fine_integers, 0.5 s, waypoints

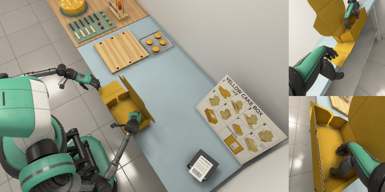R 483 -34 777, 1 0 -100, 52 85 0, 58, tips 15 11 124, 21 84 125, 4 84 125, -13 86 122, -27 84 111. L 352 290 821, 21 -14 -97, -80 54 -25, 62, tips 15 -8 124, 21 -85 125, 4 -85 125, -13 -86 122, -27 -84 111. Base. Camera 330 -482 1965, 22 43 -88, 88 -47 -1
48313,-3360,77690,8553,30166,18,5778,1464,1117,12399,2090,8420,12493,391,8370,12478,-1268,8558,12162,-2679,8437,11050,35196,28989,82095,-14150,26489,-3433,6215,1485,-817,12431,2145,-8524,12534,388,-8540,12530,-1278,-8612,12170,-2680,-8439,11051,0,0,0

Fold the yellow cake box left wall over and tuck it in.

48222,-3549,76409,8540,30237,-88,6040,1461,979,12487,2090,8464,12561,367,8474,12523,-1266,8557,12166,-2762,8834,10849,30266,28333,78564,-14985,24714,-5151,9255,1475,898,12388,2097,-10139,12542,385,-10290,12534,-1282,-10374,12178,-2812,-10083,10408,3,-11,-3
